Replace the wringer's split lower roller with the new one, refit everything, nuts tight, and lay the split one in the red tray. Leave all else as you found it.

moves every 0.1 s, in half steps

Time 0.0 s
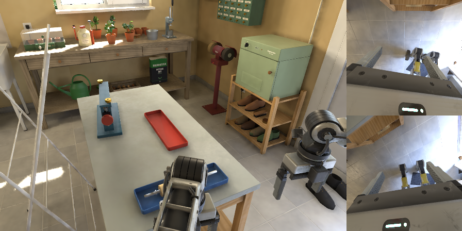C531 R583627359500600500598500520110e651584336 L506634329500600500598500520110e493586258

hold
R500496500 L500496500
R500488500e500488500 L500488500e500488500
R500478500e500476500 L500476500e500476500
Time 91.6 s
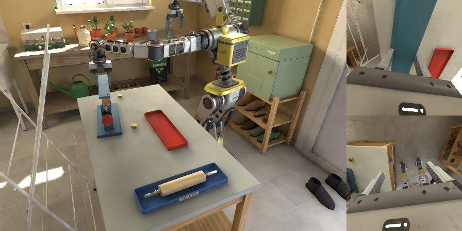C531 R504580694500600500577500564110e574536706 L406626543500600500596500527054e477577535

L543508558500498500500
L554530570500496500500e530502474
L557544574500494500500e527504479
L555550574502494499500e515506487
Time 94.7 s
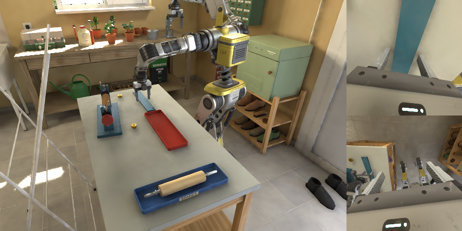C531 R504580694500600500577500564110e574537705 L449677601499600500590501544072e469582544

L478448489500478500479
L461440479500460500500
L446436472502446499500
L440442471502440499500
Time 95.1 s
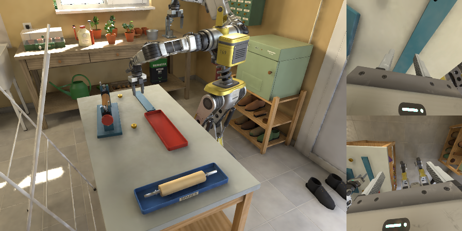C531 R504580694500600500577500564110e574537705 L441664596500600500574500567051e473579539

L443448472499440498500
L444452473499438498500
L444454473500438500500
L444454473498440501500
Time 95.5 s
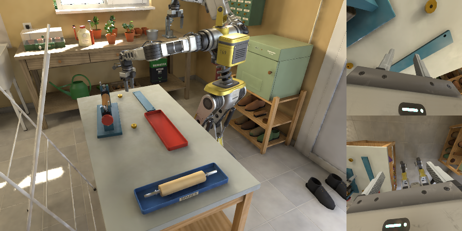C531 R504580694500600500577500564110e574537705 L429653590501600500536500593051e474579538

L443454472498440501500
L438454471500440500500
L431452465500442500500
L426450464500450500500
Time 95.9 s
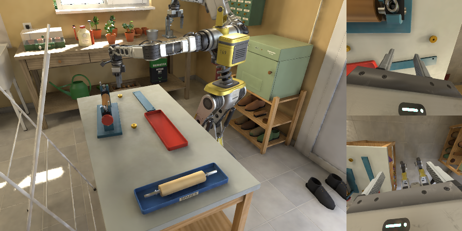C531 R504580694500600500577500564110e574537705 L415642583501600500491500600051e472579541

L422450462498462501500
L423458464498480501500
L433470467
L454490476
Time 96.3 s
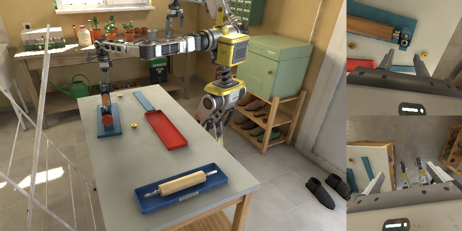C531 R504580694500600500577500564110e574537705 L399633576501600500472500596051e465580549

L474504487e488496518
L488506494
hold
hold
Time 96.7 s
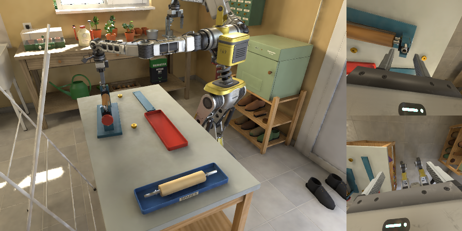C531 R504580694500600500577500564110e574536706 L395634574501600500473500596051e464580552

hold
L500512500
L500524500
L501542502
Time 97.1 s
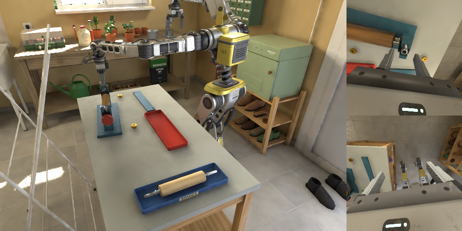C531 R504580694500600500577500564110e574536706 L395636574500600500473501596051e464580552

L500554500
L500554500
L500546500
L500534500
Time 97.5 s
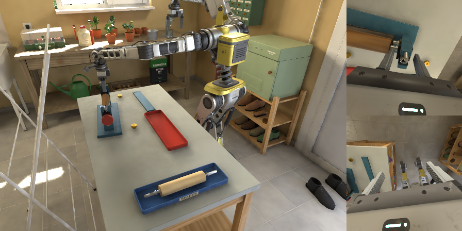C531 R504580694500600500577500564110e574536706 L395647574500600500473500596051e463582553

L500522500
L500510500
hold
hold
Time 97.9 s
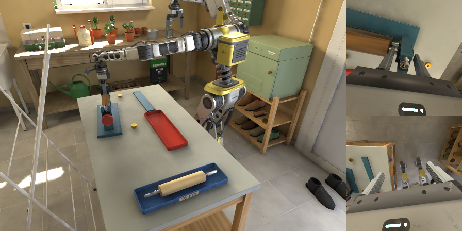C531 R504580694500600500577500564110e574536706 L395650574500600500473500596051e463583553

L500500500500500500460
L500500500501500502460
L500500500501500502463
L500500500500500500500
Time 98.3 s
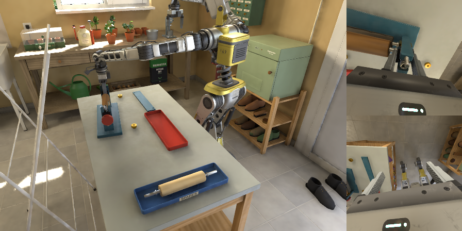C531 R504580694500600500577500564110e574536706 L395650574500600500473500596036e463583553

hold
hold
hold
hold
L500486500
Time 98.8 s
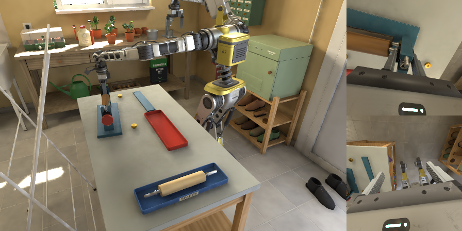C531 R504580694500600500577500564110e574536706 L395650574500600500473500596036e463583553

L500470500
L500446500
L500428500
L500418500
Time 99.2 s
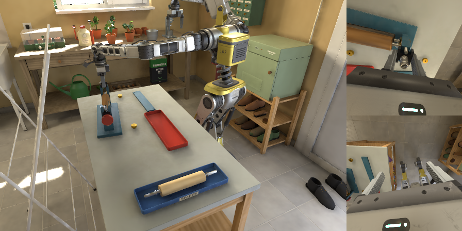C531 R504580694500600500577500564110e574536706 L395637574500600500473500596036e464581552

L503418500
L512436504
L525462507
L542500514
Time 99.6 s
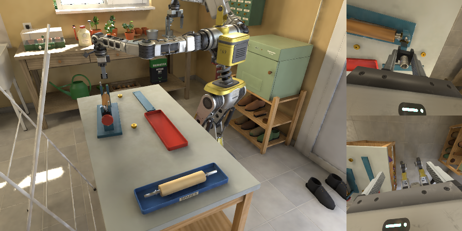C531 R504580694500600500577500564110e574536706 L399626575499600500473500596036e465579550

L558534520
L563562519
L558576520
L550586519
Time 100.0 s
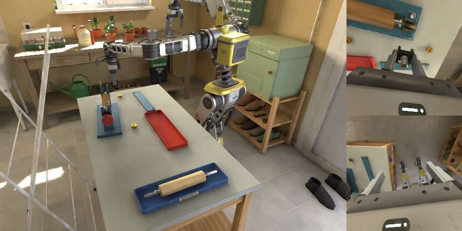C531 R504580694500600500577500564110e574536706 L412640579500600500473500596036e472578541

L542592514
L534594510
L526596509
L519596506
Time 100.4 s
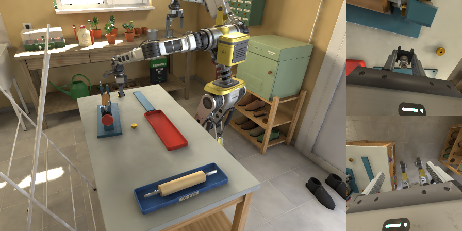C531 R504580694500600500577500564110e574536706 L419662582500600500473500596036e472578541

L512592504
L507574503
L503554500
L502534499
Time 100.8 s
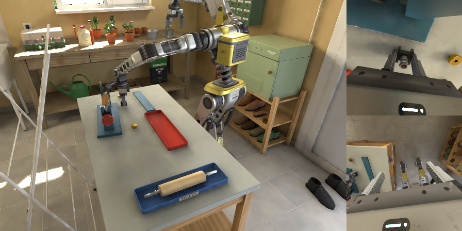C531 R504580694500600500577500564110e574536706 L420677582500600500473500596036e468582545

L500520500
L500508500
L500502500
hold
hold
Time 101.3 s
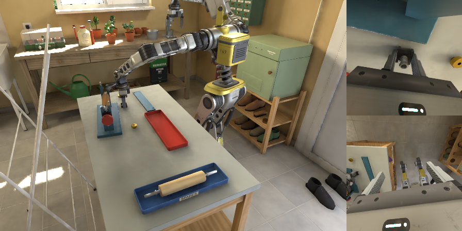C531 R504580694500600500577500564110e574536706 L420679582500600500473500596036e468583546

L500500500500500500515
hold
hold
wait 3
L500488500
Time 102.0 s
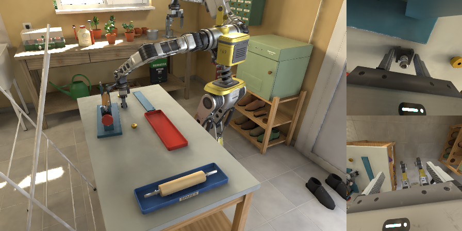C531 R504580694500600500577500564110e574536706 L420679582500600500473500596051e468583546

L500472500
L499446498
L498424494
L499412481
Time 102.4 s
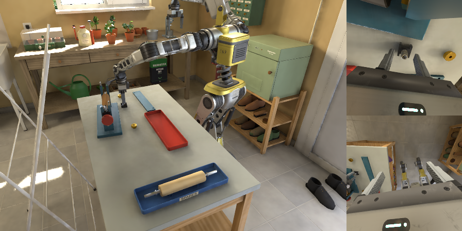C531 R504580694500600500577500564110e574536706 L420668581500600500473500596051e471579542

L499410467
L496418449
L494428433
L492438423
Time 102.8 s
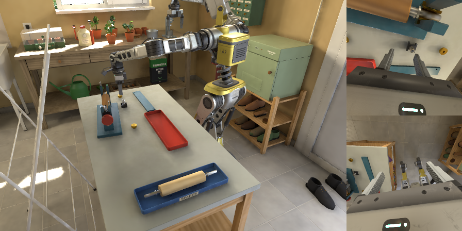C531 R504580694500600500577500564110e574536706 L419650571500600500473500596051e478574534

L493444417
L492450413e532490475
L491456411e523498481
L491460411
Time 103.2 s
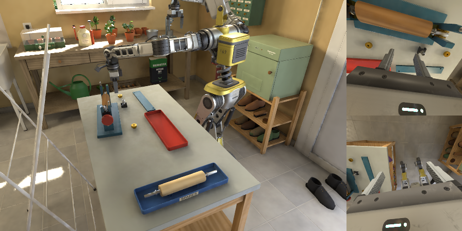C531 R504580694500600500577500564110e574536706 L417638552500600500473500596051e485571529

L491460408
L491462408
L492466405
L491472404
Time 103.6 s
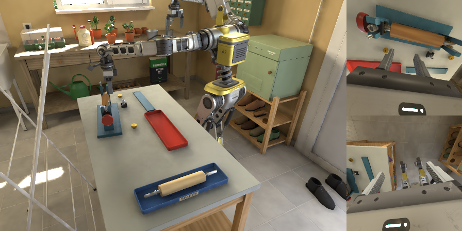C531 R504580694500600500577500564110e574536706 L416630531500600501473499596051e488570527

L490480406
L492500415
L494524429
L495550452
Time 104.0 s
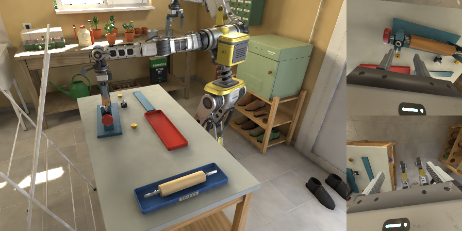C531 R504580694500600500577500564110e574536706 L414630513500600501473499596051e484572529

L495566472
L496556488
L499536496
L502516499
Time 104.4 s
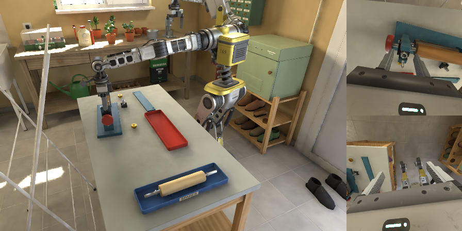C531 R504580694500600500577500564110e574536706 L414641509500600500473500596051e481575531

hold
hold
L500500500
L500502500
L500510500
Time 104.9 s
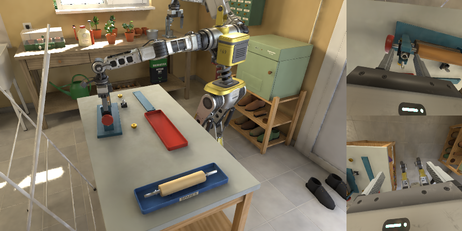C531 R504580694500600500577500564110e574536706 L414642509500600500473500596051e481575531

L500520500
L500528500
L500534500
L500528500
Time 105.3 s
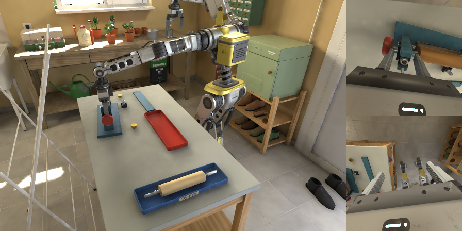C531 R504580694500600500577500564110e574536706 L414649509500600500473500596051e480577532

L500518500
L500508500
hold
hold
L500500500500500500460
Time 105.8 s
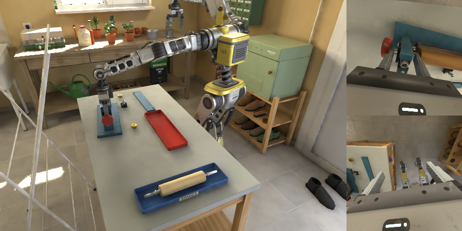C531 R504580694500600500577500564110e574536706 L414650509500600500473500596051e479577533

L500500500500500500460
L500500500500500500460
L500500500500500500490
L500500500500500500490
L500500500500500500490
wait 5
L500488500
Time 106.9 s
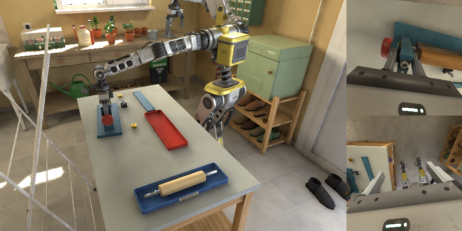C531 R504580694500600500577500564110e574536706 L414650509500600500473500596036e479577533

L500470500
L500444500
L500424500
L502420499
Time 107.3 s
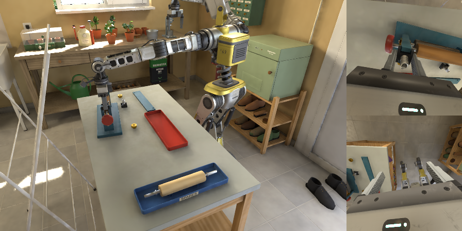C531 R504580694500600500577500564110e574536706 L413639509500600500473500596036e482575531

L506426498
L530438491
L555456481
L576486473
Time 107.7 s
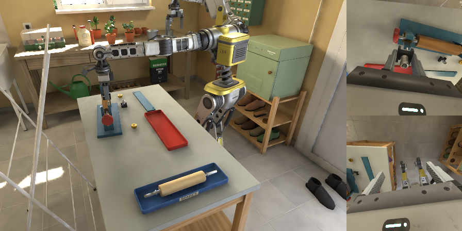C531 R504580694500600500577500564110e574536706 L420626507500600500473500596036e490569526

L587520470
L582552474
L568574479
L553588485
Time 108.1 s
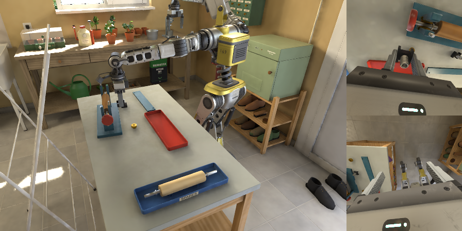C531 R504580694500600500577500564110e574536706 L437636501500600500473500596036e506569518

L540594487
L527598490
L521600492
L514600495
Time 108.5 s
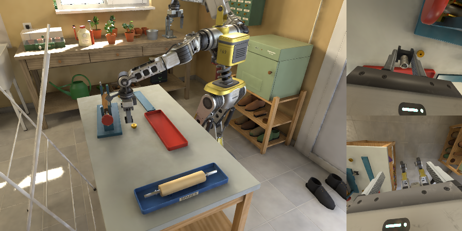C531 R504580694500600500577500564110e574536706 L444658499500600500473500596036e509577517

L509596496
L504578499
L501558502
L500538500
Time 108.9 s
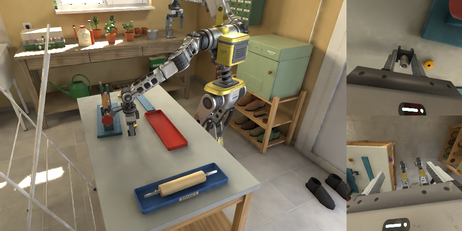C531 R504580694500600500577500564110e574536706 L445676498500600500473500596036e506586518

L500522500
L502510499
hold
hold
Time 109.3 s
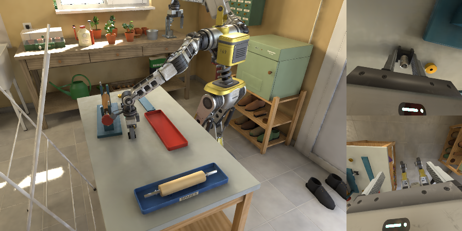C531 R504580694500600500577500564110e574536706 L445679498500600500473500596036e505588519

hold
L500500500
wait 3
L500500500500500500515
hold
hold
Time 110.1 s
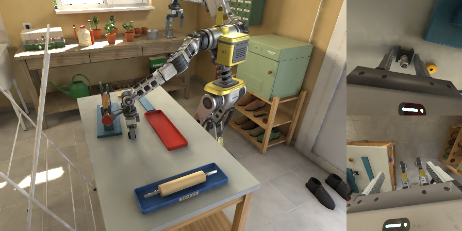C531 R504580694500600500577500564110e574536706 L445679498500600500473500596051e505588519

hold
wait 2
L500486500
L500468500500502500500
L500442500500512500500
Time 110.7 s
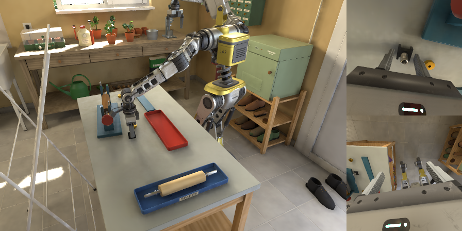C531 R504580694500600500577500564110e574536706 L445674498500600500475500597051e506586518

L498418501500524500513
L493402507500534500500
L488398514500544500500
L479400522500552500500
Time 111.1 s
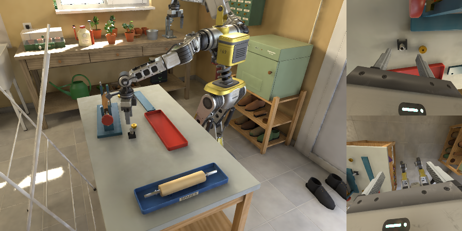C531 R504580694500600500577500564110e574536706 L443652500499600500503500600064e510576517

L471402528500556500500
L462410539500560497500
L451422549500562497500
L439438560500562500500
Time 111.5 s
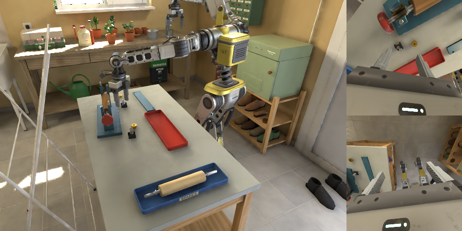C531 R504580694500600500577500564110e574536706 L434634509500600500546500589064e506569518

L432454567500562500500
L429474572500562500500
L425492575500560500500
L424512573500556500500
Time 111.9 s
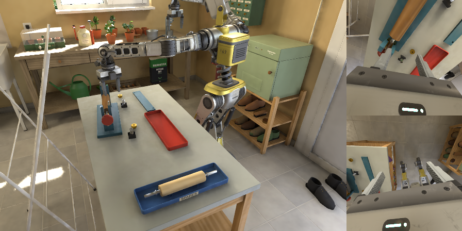C531 R504580694500600500577500564110e574536706 L418629525500600500581500558064e492570524

L429532570501552502500
L439550560501544502500
L452558546500536500500
L472552527500524500500
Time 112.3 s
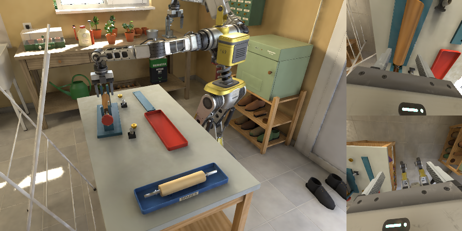C531 R504580694500600500577500564110e574536706 L406640537500600500595500530064e478575534

L490536510500512500500
L498518501
hold
hold
hold
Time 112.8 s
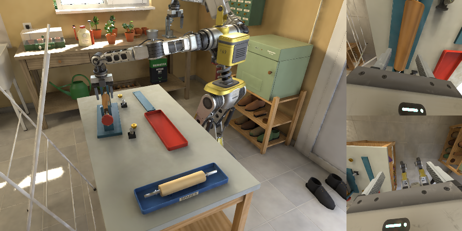C531 R504580694500600500577500564110e574536706 L405644538500600500596500527064e476576536

L500508500
L500518500501502502500
L500534500
L500544500
